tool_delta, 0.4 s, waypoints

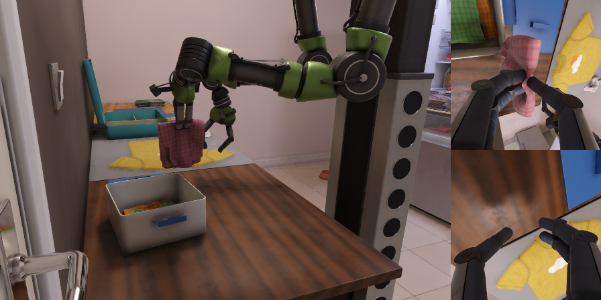R -40 313 1121, -29 96 -2, -95 -29 -8, 38, tips 0 -28 145, 12 27 146, -12 27 146. L -124 186 891, -15 91 39, -35 -42 84, 0, tips 0 10 144, 12 -7 145, -12 -5 146. Base. Camera 425, 0 28 96, 100 -1 0

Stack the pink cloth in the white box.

R500500500500500500501t500499501i500500500m500501500 L609568527499506490500t500474484i500519490m500521489 B500500500
